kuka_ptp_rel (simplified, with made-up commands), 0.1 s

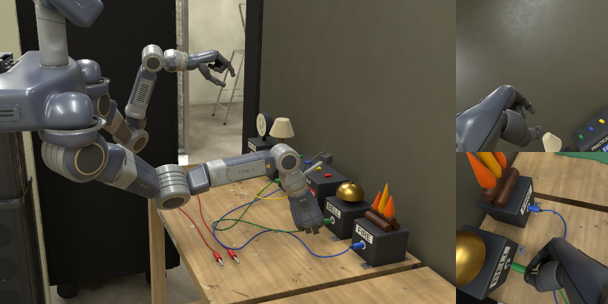R joints -35 61 45 49 -42 -74 101, 692 -28 42, 42 56 -71, 13 -81 -57, 0, tips 15 37 125, 16 55 126, 6 43 74, -10 40 66, -22 39 60. L joints 60 59 -28 123 45 -79 16, 501 320 387, 72 0 -70, -70 1 -72, 14, tips 15 -26 125, 15 -68 126, 6 -43 74, -10 -40 66, -21 -39 60. Torso joints 576. Base. Camera 186 -1174 676, 20 92 -33, 98 -21 2

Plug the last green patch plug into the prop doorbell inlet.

R: PTP_REL {A1 0.49, A2 0.44, A3 -0.14, A4 -1.08, A5 -0.15, A6 0.37, A7 0.28}
R: GRIP(0.5)
R: SET_thumb({thumb_x 0.5, thumb_y 6.3, thumb_z -1.6})
R: SET_index({index_x 1.2, index_y -6.3, index_z -2.4})
R: SET_middle({middle_x 0.0, middle_y 0.0, middle_z -2.3})
R: SET_ring({ring_x 0.0, ring_y 0.0, ring_z -1.5})
R: SET_little({little_x 0.4, little_y 0.0, little_z -1.1})
L: GRIP(14.5)
